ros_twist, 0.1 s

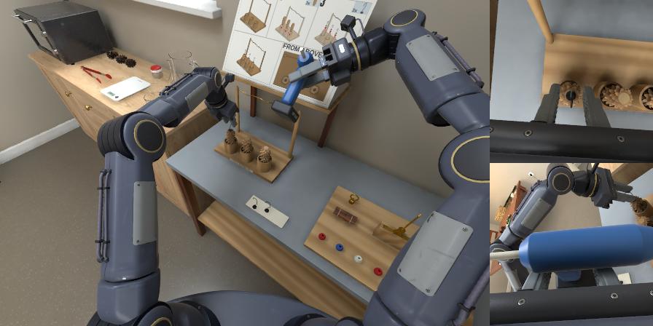R 565 -77 396, -1 88 -48, 60 -38 -70, 47. L 715 121 151, 34 -22 -91, -54 -84 0, 30. Base. Camera 53 7 650, 67 6 -74, 9 -100 0

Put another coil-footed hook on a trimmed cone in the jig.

right_twist: {linear: {x: 0.000, y: 0.000, z: 0.000}, angular: {x: 0.00, y: 0.00, z: 0.00}}
right_gripper: {position: 0.045}
left_twist: {linear: {x: -0.102, y: -0.035, z: 0.116}, angular: {x: 0.04, y: 0.05, z: -0.39}}
left_gripper: {position: 0.030}
cmd_vel: {linear: {x: 0.000, y: 0.000}, angular: {z: 0.00}}
